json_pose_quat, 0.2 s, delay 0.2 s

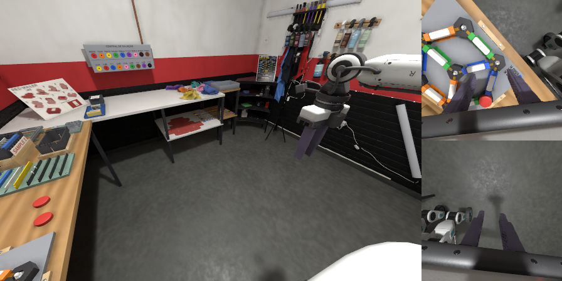R 342 -480 242, 1 0 -100, -7 -100 0, 35. L 324 380 152, 0 0 -100, -49 -87 0, 71. Base. Head -26 34. Camera 148 -38 545, 74 -36 -56, -43 -90 0
{"right": {"position": [0.342, -0.480, 0.242], "rotation": [0.000, -0.999, 0.036, -0.003], "gripper": 0.035}, "left": {"position": [0.324, 0.380, 0.152], "rotation": [0.001, -0.967, 0.253, -0.001], "gripper": 0.071}, "base": [0.000, 0.000, 0.000], "head": [-0.449, 0.599]}

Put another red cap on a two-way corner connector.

{"right": {"position": [0.343, -0.480, 0.242], "rotation": [0.000, -0.999, 0.036, -0.002]}, "left": {"position": [0.325, 0.380, 0.151], "rotation": [0.001, -0.967, 0.253, 0.000]}, "base": [0.072, 0.000, 0.017]}
